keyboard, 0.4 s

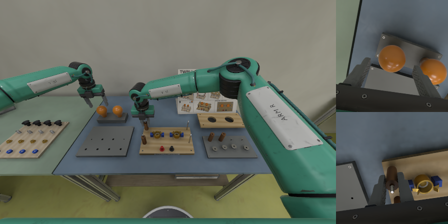R -126 480 426, 0 100 0, 100 0 1, 21. L -416 423 529, 0 100 0, 99 0 17, 79. Base. Head 0 42. Camera 552, 0 67 74, 100 0 0

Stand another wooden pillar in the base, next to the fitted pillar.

R> f8 x8
